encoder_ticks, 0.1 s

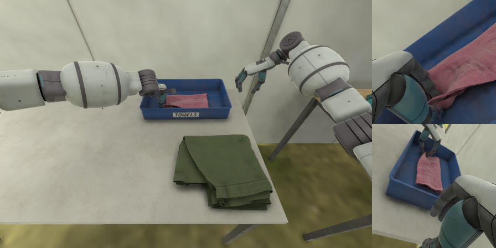R joints 97 34 -43 51 92 -87 -69, 912 -321 105, 0 5 -100, 23 97 5, 46, tips 21 24 153, 30 91 155, 6 91 155. L joints 118 38 -105 93 45 -56 75, 876 129 27, 8 1 -100, -100 0 -8, 13, tips 22 -41 153, 29 -74 154, 6 -76 154. Torso joints 393. Base. Head 0 46. Camera 230 0 545, 70 0 -72, 0 -100 0
3154,2436,1553,2625,3091,1053,1267,46,21,24,153,30,91,155,6,91,155,3387,2482,855,3111,2558,1414,2898,13,22,-41,153,29,-74,154,6,-76,154,393,0,0,2048,2048,2570

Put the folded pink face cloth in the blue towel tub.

3152,2441,1552,2641,3085,1061,1288,46,21,24,153,30,91,155,6,92,155,3385,2483,854,3111,2560,1414,2897,15,22,-40,153,29,-75,155,6,-76,154,393,0,0,2048,2049,2570
